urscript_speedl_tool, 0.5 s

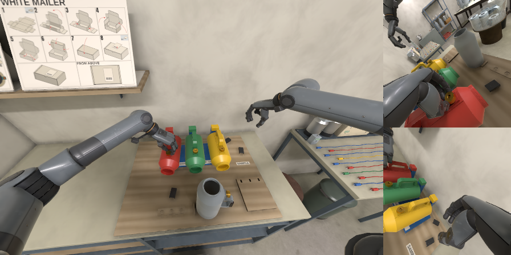R 297 389 483, 0 100 0, -50 0 87, 32, tips 17 23 124, 26 71 124, 6 71 125, -13 40 67. L -118 530 416, 0 100 1, -100 0 7, 8, tips 7 -37 120, 25 -65 124, 6 -57 122, -14 -43 56. Base. Head -5 41. Camera 723, 0 66 75, 100 0 0

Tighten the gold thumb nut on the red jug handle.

speedl(in_tool([0.002, 0.003, 0.001, 0.00, 0.00, 0.00]), a=5) # right
rq_move(171) # right
set_thumb([0.000, 0.000, 0.000]) # right
set_index([0.000, 0.000, 0.000]) # right
set_middle([0.000, 0.000, 0.000]) # right
set_ring([0.000, 0.000, 0.000]) # right
speedl(in_tool([0.001, 0.003, 0.001, 0.00, 0.00, 0.00]), a=5) # left
rq_move(236) # left
set_thumb([0.000, 0.063, 0.031]) # left
set_index([0.003, -0.033, 0.016]) # left
set_middle([0.000, -0.024, 0.014]) # left
set_ring([0.001, 0.005, 0.015]) # left
set_base([0.000, 0.000, 0.000])
set_head([0.00, 0.00])
